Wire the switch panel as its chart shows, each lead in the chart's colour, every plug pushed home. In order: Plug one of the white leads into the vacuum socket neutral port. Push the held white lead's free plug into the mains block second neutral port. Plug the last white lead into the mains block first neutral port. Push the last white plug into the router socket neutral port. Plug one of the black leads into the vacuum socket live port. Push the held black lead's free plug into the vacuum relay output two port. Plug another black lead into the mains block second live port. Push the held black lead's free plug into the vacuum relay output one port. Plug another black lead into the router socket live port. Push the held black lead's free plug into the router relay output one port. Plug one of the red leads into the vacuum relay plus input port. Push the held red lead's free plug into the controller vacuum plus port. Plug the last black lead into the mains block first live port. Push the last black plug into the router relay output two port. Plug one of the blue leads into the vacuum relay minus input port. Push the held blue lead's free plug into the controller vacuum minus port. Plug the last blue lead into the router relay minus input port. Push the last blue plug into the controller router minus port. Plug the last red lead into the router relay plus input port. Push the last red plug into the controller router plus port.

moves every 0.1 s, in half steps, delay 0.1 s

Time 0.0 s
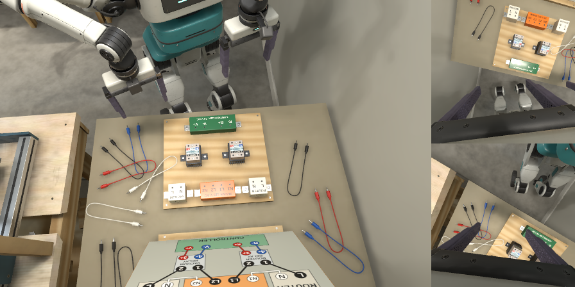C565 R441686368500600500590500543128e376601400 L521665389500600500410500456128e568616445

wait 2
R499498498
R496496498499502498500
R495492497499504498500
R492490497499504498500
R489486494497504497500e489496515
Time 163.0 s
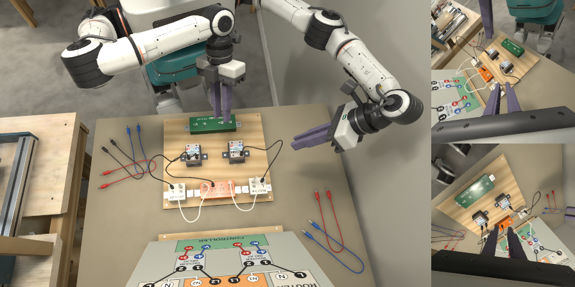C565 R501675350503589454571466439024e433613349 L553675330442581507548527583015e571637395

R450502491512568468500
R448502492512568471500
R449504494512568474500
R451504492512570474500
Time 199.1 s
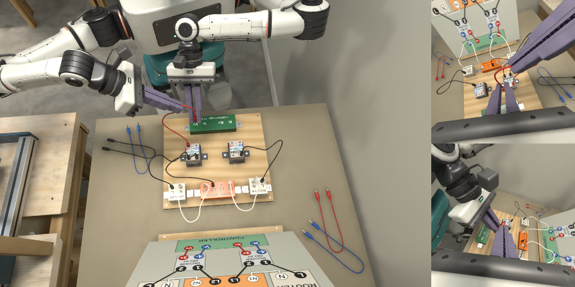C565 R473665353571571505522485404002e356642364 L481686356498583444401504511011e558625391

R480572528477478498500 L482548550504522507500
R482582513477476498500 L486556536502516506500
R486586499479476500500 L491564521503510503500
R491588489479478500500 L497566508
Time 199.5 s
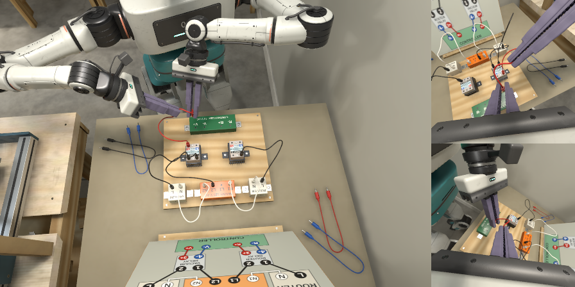C565 R469682357571570506538469413002e349648372 L478698364487584447403500523010e561633390

R493582485482482500500 L500562503500502500500
R494572487484486500500 L500554503
R496554490487490501500 L501542502
R498538494493494501500 L500532500
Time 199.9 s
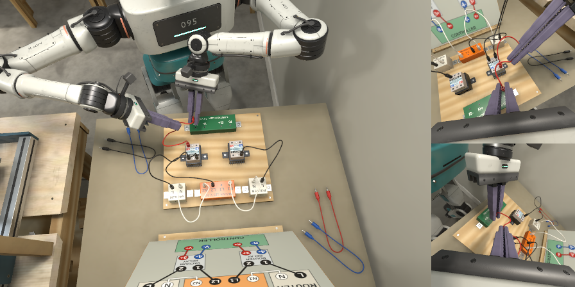C565 R468697355571571506547459422002e348650373 L478709365486584447403500524010e560639389

R497528497 L500524500
R499520498 L500520500
R500510500
R500504500499500498500 L500504500
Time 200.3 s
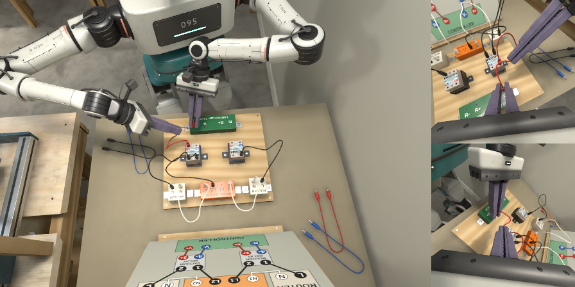C565 R467702354570571505548458423002e348652373 L478714365487584447403500524010e560642388

hold
hold
hold
L502502499
L502506499
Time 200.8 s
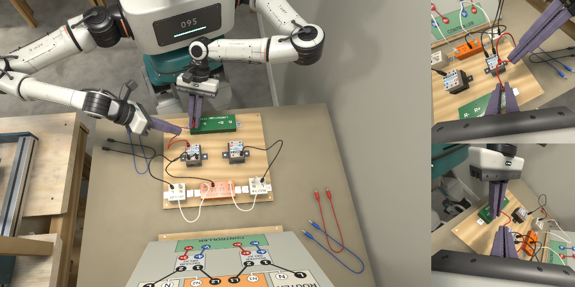C565 R467702354571570505548457424002e348652373 L478715365487584447403500524010e560642388

L502510499500498500500
L500510500
L500512500
L500514500
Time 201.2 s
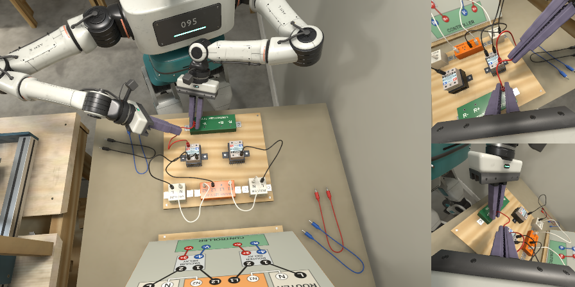C565 R467702354571570505548457424002e348652373 L478716365487584447403500524010e559644388

L500514500
L500516500
L500516500
L500518500
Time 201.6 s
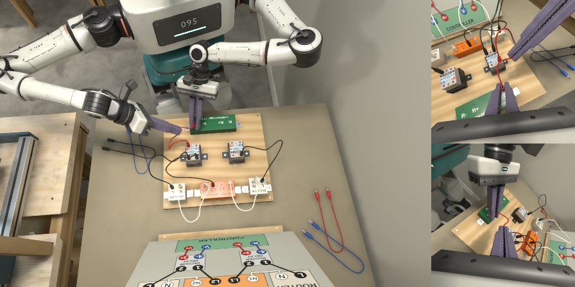C565 R468702354571570505548457424002e348652373 L478718365487583446403500523010e559645387

L500522500
L499524498
L500520500
L500500500500500500500
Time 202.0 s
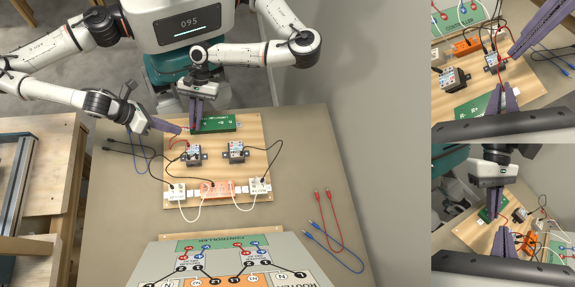C565 R468702354571570505548457424002e348652373 L478719365487583446403500523011e559646387

L500500500503500500500
hold
hold
hold
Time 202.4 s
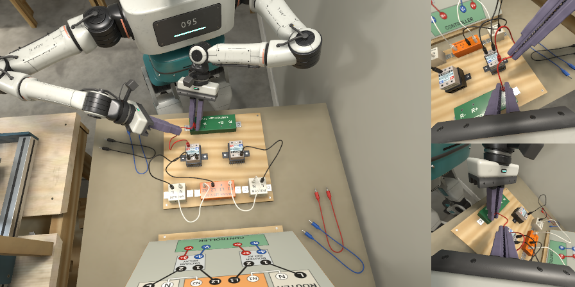C565 R467702354571570505548457424002e348652373 L478719365487584447403500523011e559645387

hold
R500500500500500500513 L500500500500500500510
L500498500500500500508
hold
R497498500
R480488499
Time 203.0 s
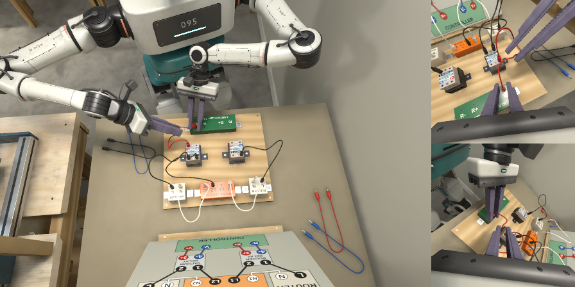C565 R467702354571570505548457424015e348652373 L478719364487584447403500523021e559645387

R466478498
R473482499
hold
hold
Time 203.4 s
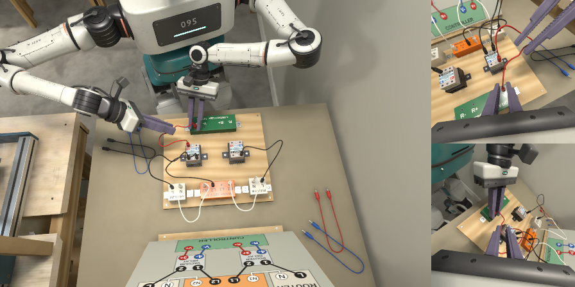C565 R462699354571570505548457424015e345650379 L478719365487584447403500523019e559645387

Re500508500 Le499500498
hold
L500500500
Re503498500
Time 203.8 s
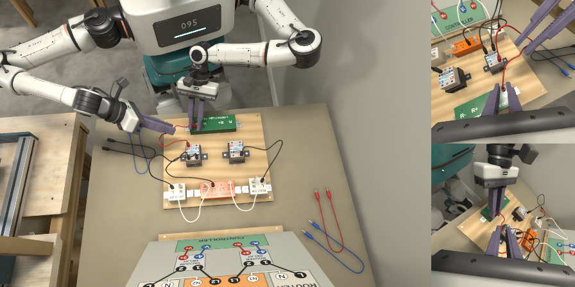C565 R462699354571570505548457423015e345651379 L478719364487584447403500523019e559645387

Re501498502
Re501500502
hold
Re501500502
